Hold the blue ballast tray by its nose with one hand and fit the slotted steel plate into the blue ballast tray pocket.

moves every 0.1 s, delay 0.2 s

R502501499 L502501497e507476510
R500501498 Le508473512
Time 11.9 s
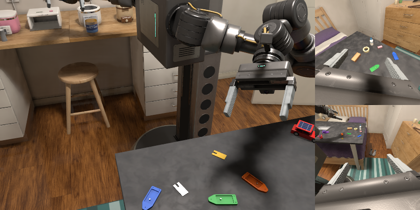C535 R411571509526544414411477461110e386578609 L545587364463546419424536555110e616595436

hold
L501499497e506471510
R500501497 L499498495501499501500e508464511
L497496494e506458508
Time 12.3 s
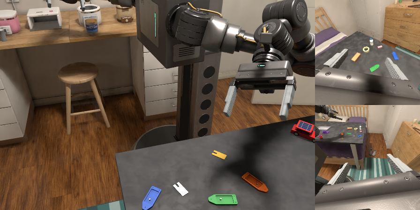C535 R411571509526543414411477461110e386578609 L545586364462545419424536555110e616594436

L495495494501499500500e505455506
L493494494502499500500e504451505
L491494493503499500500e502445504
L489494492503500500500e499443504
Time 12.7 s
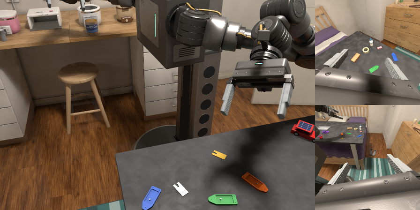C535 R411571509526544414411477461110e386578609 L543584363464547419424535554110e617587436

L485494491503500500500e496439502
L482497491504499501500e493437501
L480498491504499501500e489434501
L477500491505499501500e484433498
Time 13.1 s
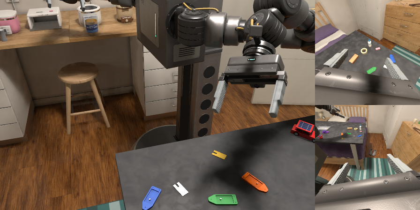C535 R411571509526544414411477461110e386578609 L537581361465551421424533556110e616574433

L475503492505499500500e479434495
L473507492506499501500e475435495
L472511492507499501500e470436494
L471514492508499501500e466438492
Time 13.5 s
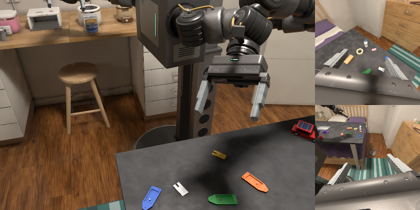C535 R411571509526544414411477461110e386578609 L527582359466556424422529556110e610556427

L471518493508498501500e462442490
L471522494509498501500e459446490
L473526496509498501500e457450491
L474529498510497501500e455454490
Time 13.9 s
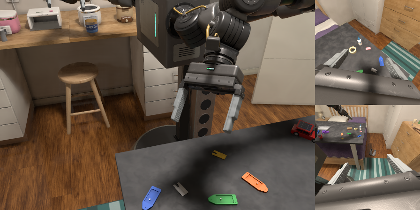C535 R411571509526544414411477461110e386578609 L514587357468564430421522557110e599540419

L477531499510496501500e454459489
L479533499510496501500e454464490
L481535500509496501500e455468491
L484535502509496501500e456472492
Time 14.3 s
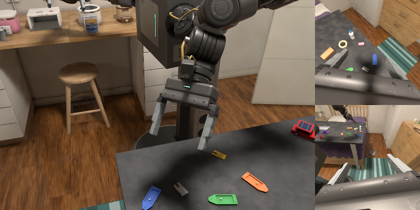C535 R411571509526544414411477461110e386578609 L503599357470573438418514556110e583530410

L487534503509495501500e457475493
L490533503509495501500e459477494
L492531503508495501500e462480496
L495529504507496501500e465481498
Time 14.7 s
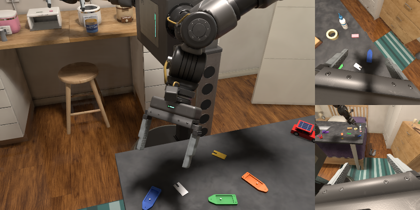C535 R411571509526544414411477461110e386578609 L496613358474580446415507552110e569526402

L496525504506496500500e468483499
L498521503505496500500e471483501
L499518502504497500500e474484503
L500514500503498500500e478483505
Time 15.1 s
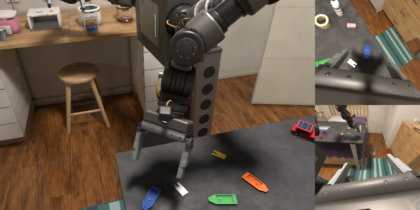C535 R411571509526544414411477461110e386578609 L494624361477585452412502547110e559527396

L501509499503498500500e482482507
L501504499e485481508
Le487481510
L501501498
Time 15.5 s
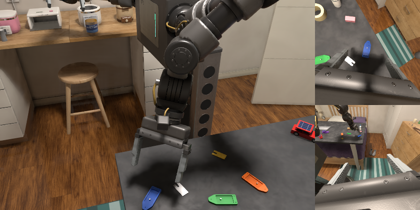C535 R411571509526544414411477461110e386578609 L493629362478587455410500544110e554528394

hold
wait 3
L502501497
L502502496
hold
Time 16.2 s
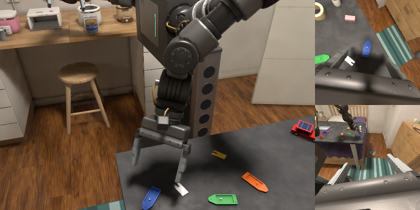C535 R411571509526544414411477461110e386578609 L493629362478587455410500544110e554528393

hold
hold
L501510495500500501460
L500520492500500501460
L499529490500500501460
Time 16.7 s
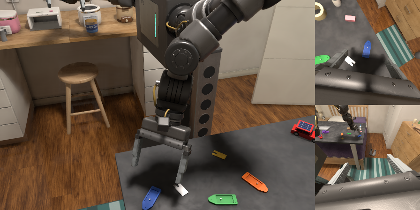C535 R411571509526544414411477461110e386578609 L493629362478587455410500544110e555528393

L499530489
L499526491500499500460e481501493
L500519493500499500464
R500501499500500500500 L500513495
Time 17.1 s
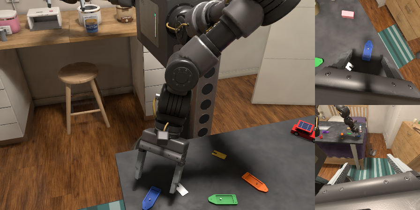C535 R411571509526544414411477461110e386578609 L492639359477586455410500544080e554537388

L501510496
hold
L502504497
hold
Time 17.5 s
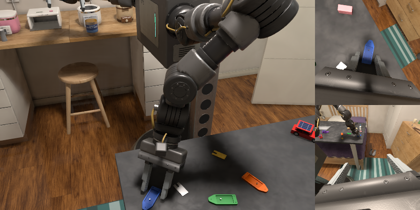C535 R411571509526544414411477461110e386578609 L492644358478586455410500544044e552541385

hold
L502504497501500500479
hold
hold
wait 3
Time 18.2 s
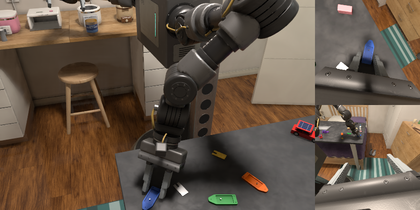C535 R411571509526544414411477461110e386578609 L492644358478586455410500544028e552541385

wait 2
R503508489502499500496 L500491499501505500500
R506516480503499499500 L497478502501511500500
R510524471505498499496 L489471513500521500500
R512528468505498499496 L483475525500528500500
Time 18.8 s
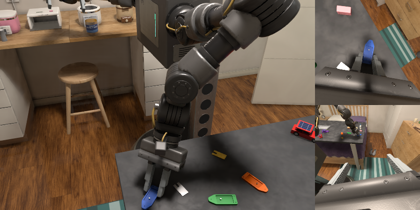C535 R411573507527545415411477460108e386578608 L491642358476587456412500548027e553540385

R514531464506498499500 L477482534500532500500
R514533461506498498496 L474491537501532500500
R514534460507498499500 L473498538501532501500e494489504
R514535460507498499496 L473502539501532501500e489492500
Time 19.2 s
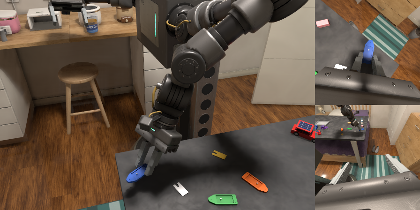C535 R416584495530551419412482456098e384581594 L484632369462586468437501577027e560535391

R514535461507498499500 L474503540500532500500
R514535461506498499496 L475503540500532500500
R514534461506498499500 L475502539501533500500
R514534461506498499496 L476502539501533501500
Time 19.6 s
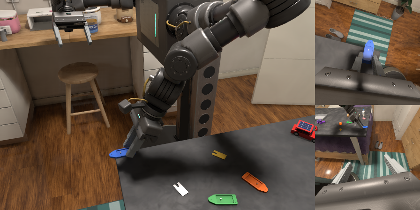C535 R422598479533558426413488452090e384585577 L472632386452587487476501597027e559537389

R514534461507498499500 L476502539501532501500e465493493
R514534461507497499496 L476503540501532501500
R514534462506497500500 L476503540501532500500
R514534463506498500496 L476503540501532500500
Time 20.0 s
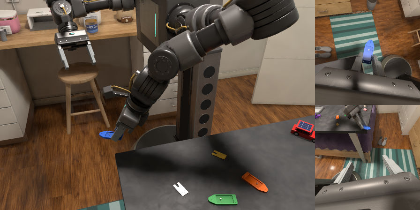C535 R428611464537564432415493448082e388589561 L462633403451586510522501598027e553542385

R514531467505499500500 L477502540501532500500
R513528472505499500496 L479502539500531500500
R511523478504499500500 L482502532500526501500
R509519482503499500496 L484502526501521501500
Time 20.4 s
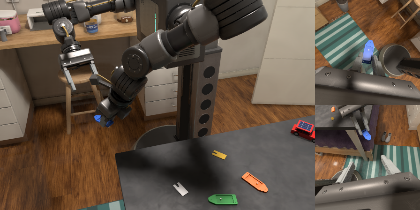C535 R434624450539569439417498445074e395592545 L453633420461587531562500579027e536541382

R507515485 L488502518501515500500
R506512488500500500496 L491502513500510500500
R504508492 L495501508500505500500
R502504495500500500496
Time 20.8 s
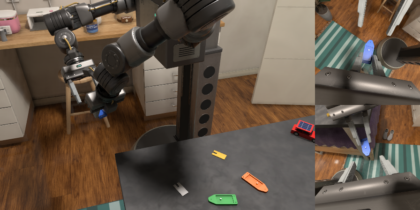C535 R437631444540571442417500444066e400593537 L447634430470586541581500559027e520537383

R501502497500500500500
R501501497500500500496 L500501497
hold
R499501498500500500496 L499501498
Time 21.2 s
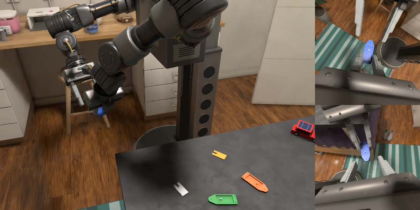C535 R438632443540571442417500444058e401594536 L446634432471586542583500556027e517537384

hold
R500502498500500500496
hold
R500502498500500499496
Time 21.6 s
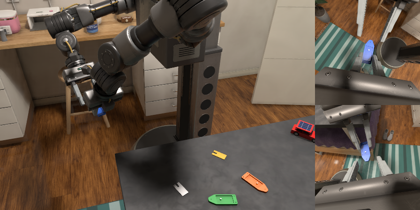C535 R438632443539571442417500444050e401594536 L446634432471586541582500557027e517537384

hold
hold
R500501498
hold
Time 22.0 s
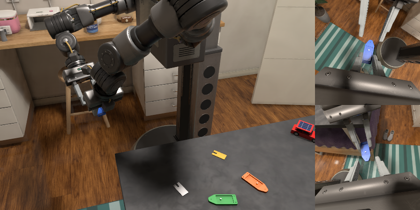C535 R438632443540571442417500444046e400595536 L446634432471586541582500557027e517537384

R500502496 L499500497
R500502496500500500497
hold
hold
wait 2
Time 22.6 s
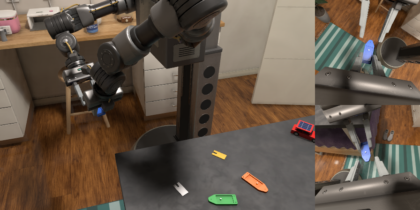C535 R438632443540571441417500444043e401595536 L446634432471586541582500557027e517536384

hold
R504508493
R507514488
R509515486
R507512488
R505509491
R503508494
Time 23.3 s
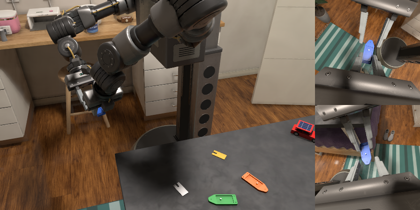C535 R440636440540571442417500444043e403597533 L446634432471586541582500557027e517536384

R501505495
hold
hold
hold
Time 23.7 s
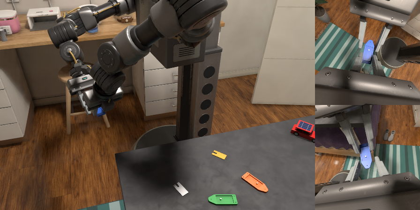C535 R442639438540571441417500444043e404598532 L446634432471586541582500557027e517536384

R500501498500500501479
R501502498
R501502498500500500500
hold
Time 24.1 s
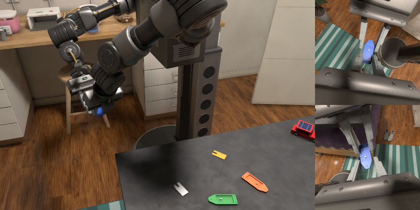C535 R442639438539571441417499444030e405598531 L446634432471586541582500557027e517536384

hold
hold
L499501497500500501515
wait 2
L500501498500500500500
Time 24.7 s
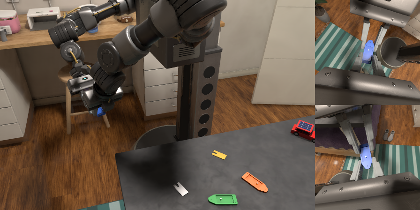C535 R442639438539571441417499444027e404598532 L446634432471586541583500556027e516536384

R500501498
hold
L503495495
L507486489
